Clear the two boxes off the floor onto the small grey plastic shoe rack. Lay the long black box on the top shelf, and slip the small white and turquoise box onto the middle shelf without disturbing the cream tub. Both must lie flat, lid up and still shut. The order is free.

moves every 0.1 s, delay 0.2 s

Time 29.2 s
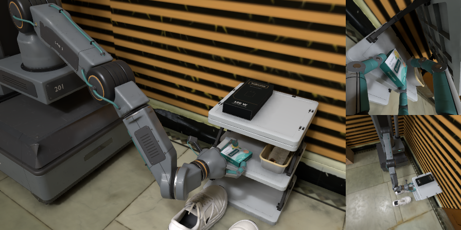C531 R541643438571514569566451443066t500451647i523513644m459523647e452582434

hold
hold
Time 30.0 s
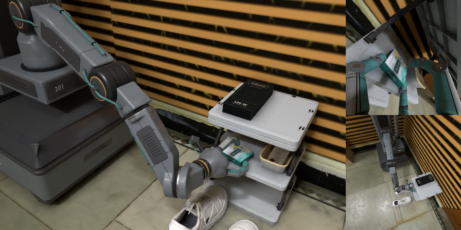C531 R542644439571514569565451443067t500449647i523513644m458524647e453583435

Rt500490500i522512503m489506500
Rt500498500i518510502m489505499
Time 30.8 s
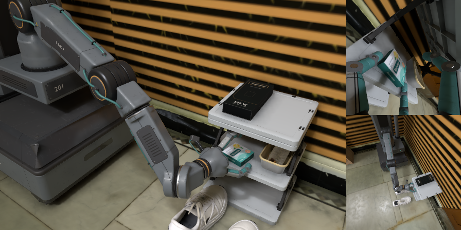C531 R542643439571514569565450443099t500442647i548527647m449532647e453582435

R488498489m495498499
R487497488m496497499
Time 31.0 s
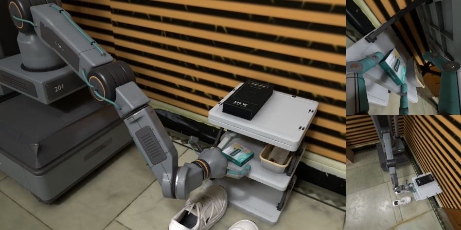C531 R541643438571514569565450443100t500443647i549528647m447532647e453582435

R485496487m497497499
R481494482m498497499
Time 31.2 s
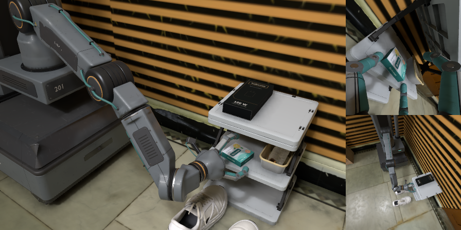C531 R539643436571514569565450443101t500443647i549528647m446532646e452582433

R476491477m501498500
R470488472m506499501
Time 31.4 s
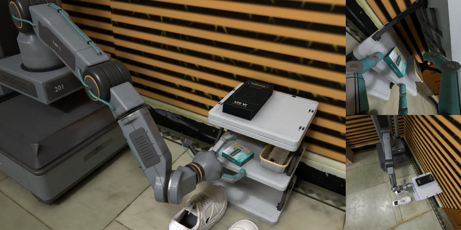C531 R536643433571514569565451443101t500443647i549528647m444529646e451581432

R467487469t500494500i505503500m501503501
R467487469
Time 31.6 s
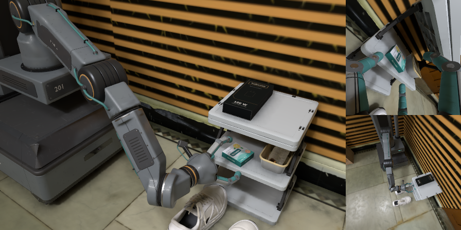C531 R532641429571514569565451442100t500443647i549528647m445528646e448579429

R471488472
R478490479i502501500m500501500
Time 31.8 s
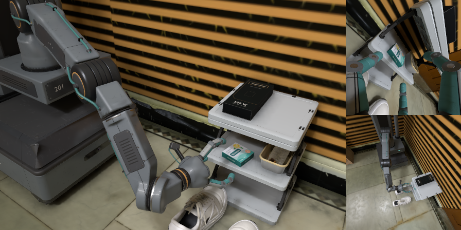C531 R527640425571514569565451442101t500442647i550529647m447529646e445576425

R485493486
R492497493
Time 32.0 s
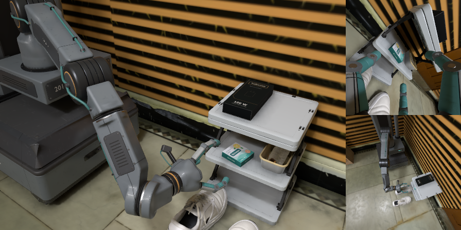C531 R521637418571514568565451442108t500438647i553531647m446531647e442574421

hold
hold
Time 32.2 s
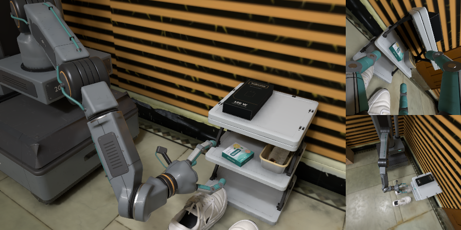C531 R518636416571514569565451443108t500437647i554531647m446531647e440573420

hold
hold
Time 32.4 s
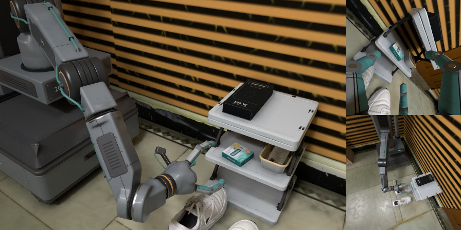C531 R518636416571514569565451443108t500437647i554531647m446531647e439574419

hold
hold
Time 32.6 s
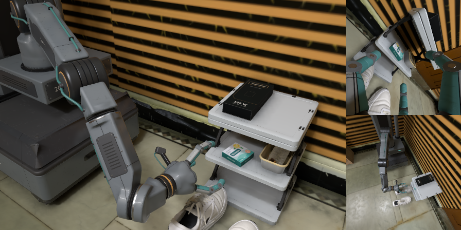C531 R518636416571514569565451443108t500437647i554531647m446531647e439574419

hold
hold
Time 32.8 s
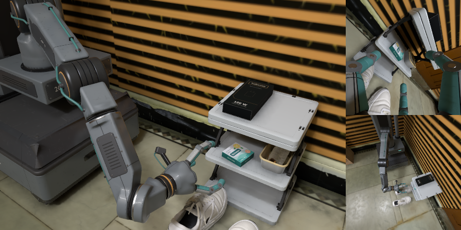C531 R518636416571514569565451443108t500437647i554531647m446531647e439574419

hold
hold
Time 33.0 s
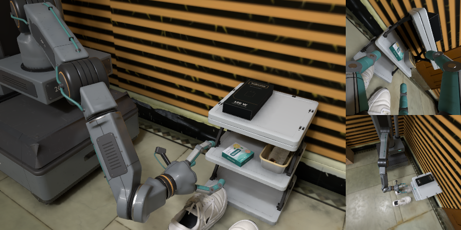C531 R518636416571514569565451443108t500437647i554531647m446531647e439574419

done
